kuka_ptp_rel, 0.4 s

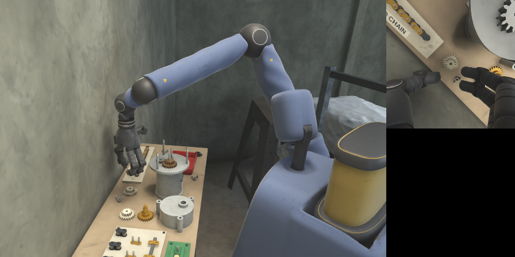R joints 152 -8 -120 97 -39 55 28, 576 274 104, 1 0 -100, -100 5 -1, 37, tips 0 -31 159, 15 29 160, -15 28 160. Torso joints 301. Base. Camera -308 811 695, 66 -65 -38, -69 -72 4

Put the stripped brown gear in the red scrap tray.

PTP_REL {A1 5.79, A2 1.51, A3 -0.18, A4 -2.41, A5 -0.80, A6 7.65, A7 -5.05}
GRIP(36.9)
